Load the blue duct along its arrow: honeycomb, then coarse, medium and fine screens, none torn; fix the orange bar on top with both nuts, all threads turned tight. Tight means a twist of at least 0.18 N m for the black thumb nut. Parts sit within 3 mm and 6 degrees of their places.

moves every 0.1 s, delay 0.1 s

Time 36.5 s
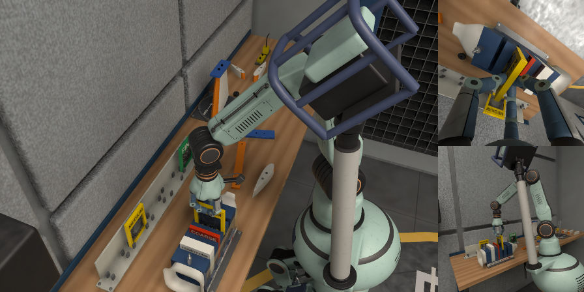C543 R490737437501600501464501407006t500484645i507505643m493505644e558627459

R500531500
R500526501t500526483
R500520501
R500514500
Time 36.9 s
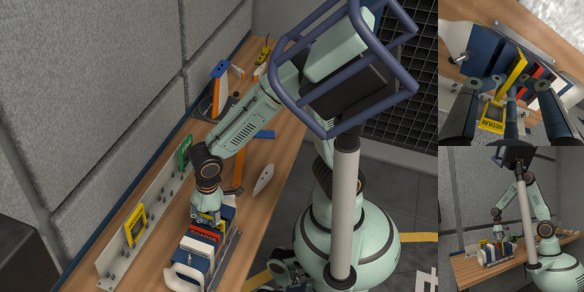C543 R491748437501600501464501407006t500484645i507505643m493505644e552629458

R500509500
R500504500
hold
R499501500
hold
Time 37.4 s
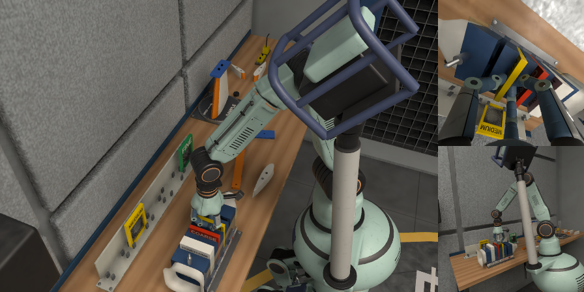C543 R491751437501600501464501407006t500484645i507505643m493505644e550630457

Rt500521488i493490494m507489493
R500500500t500507496i498495498m502495498
R499499500t500499500i501500500m499500500
R499498500t500497500i503501500m497501500
R500496500t500496500i505502500m495502500
R500490500t500492500i512506501m487506501
R500482501500501500500t500492500i512505502m488506502
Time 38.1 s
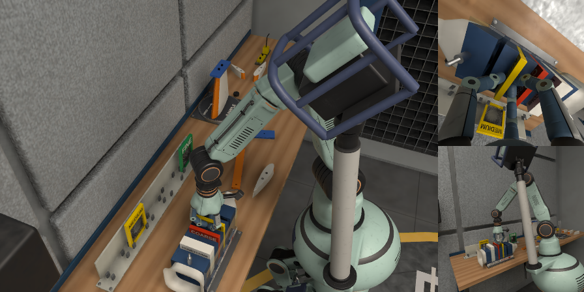C543 R490750437501600501464501407015t500479646i510507644m490507644e551630458

R499474503500506500500t500498500i509504502
R498469507500512500500t500501501i504502502m496502502
R496474517500516500500
R493484526500517500500
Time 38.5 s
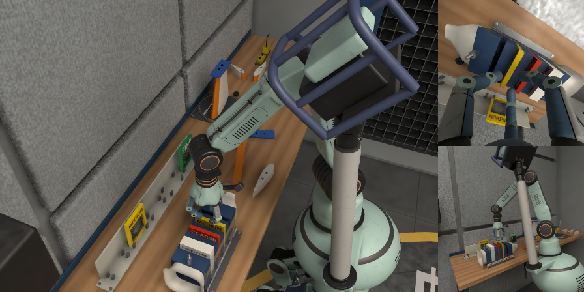C543 R490738439500600501453501412033t500475646i521512646m479513646e559627460

R490493535500518500500
R489498541501519500500
R489500543501518500500
R489501542501518500500
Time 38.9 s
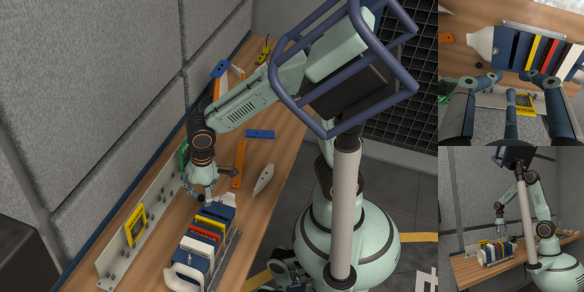C543 R485735455501600500430501428033t500475647i521512646m479513647e558628462

R488501543501518500500
R488500543500519500500
R489500542500519500500
R489500543501518500500
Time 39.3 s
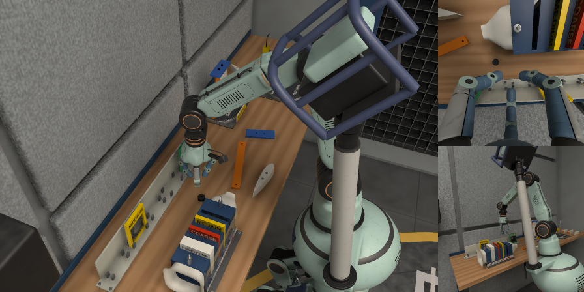C543 R480735474501600500413501451033t500475647i521512646m479513647e552630465

R489500542501518501500
R489501542501519501500
R489501543501518500500
R489500542501518500500
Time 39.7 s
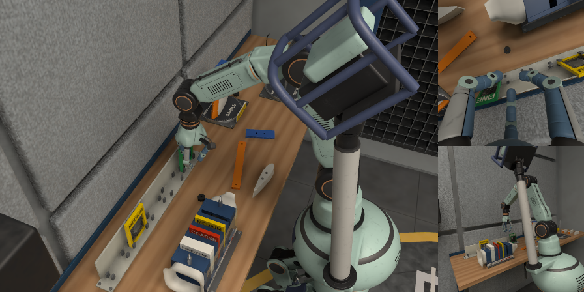C543 R475735490500600500403500474033t500475647i521512646m479513647e548632468

R488500542501518500500
R489500542501518500500
R489501542501518500500
R490503540500518500500
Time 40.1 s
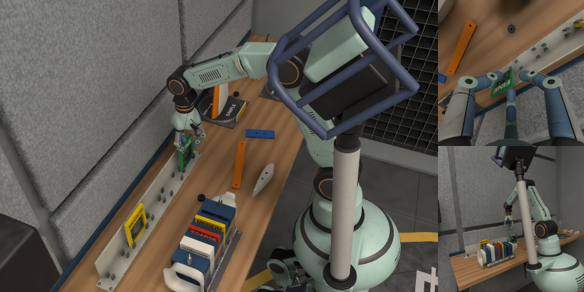C543 R470735508501600500400501501033t500475647i521512646m479513647e540637475

R492510533500519501500
R494517524501518501500
R496519514501514500500
R498517506501510500500
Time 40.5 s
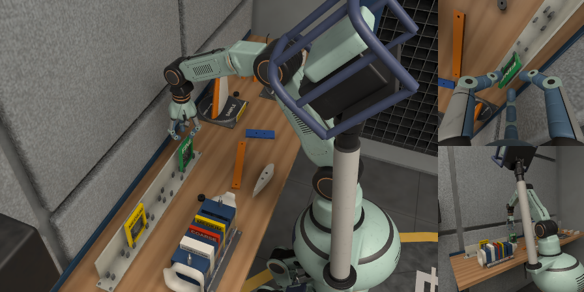C543 R466740524501600500405501531033t500475647i521512646m479513647e532644484

R500510501
hold
R500500500
hold
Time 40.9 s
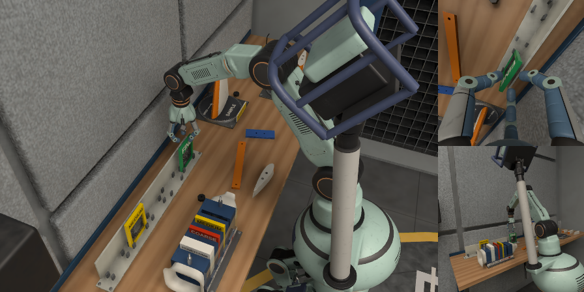C543 R465744524500600500407500537033t500475647i521512646m479513647e532644484

hold
hold
R497506500
R494513501499499500500
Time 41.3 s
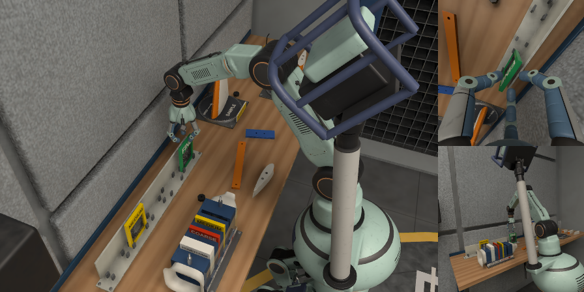C543 R465745524500600501407500537033t500475647i521512646m479513647e531645484

R494518501
R497520500500499501500
R500518500
R501513500500500500500
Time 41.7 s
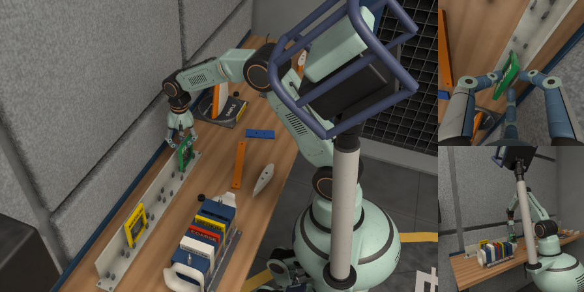C543 R463753525500600500407500536033t500475647i521512646m479513647e528648486

R500508500
hold
hold
hold
Rt500512500i490494500m511493500
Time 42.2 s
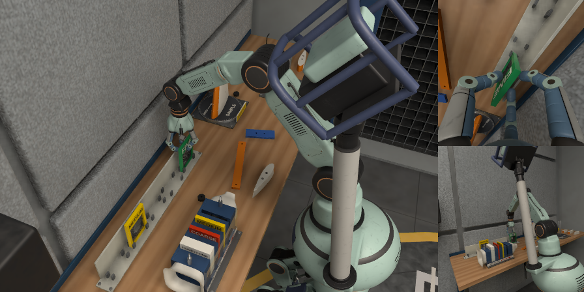C543 R463755525500600500407500536033t500475647i521512646m479513647e527649487

hold
Ri492495500m508495500
Rt500507496i491495495m509494494
Rt500515491i482489488m519488487
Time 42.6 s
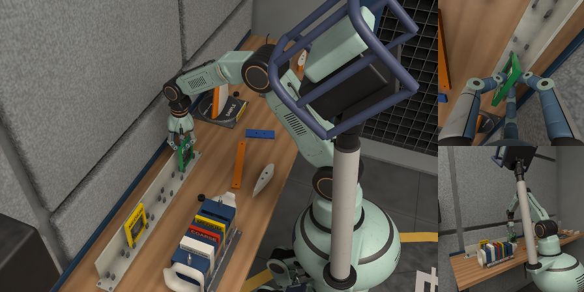C543 R463755525500600500407500536016t500484648i514509647m487508648e527649487

Rt500523486i474484480m526484479
R500495500t500523486i480484484m521484483
R500486500t500523486i483484486m518484485
R501475499500498500500i484484486m517483485
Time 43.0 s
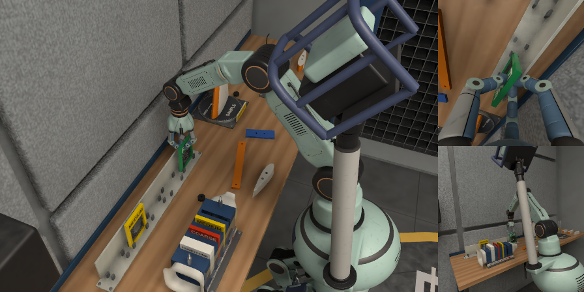C543 R463753525500600500407500536006t500486646i506507643m494507644e528648486

R504465498500495500500t500522487
R508459494500491500500i485483486
R513457490500485500500m516482486
R516458488500482500500
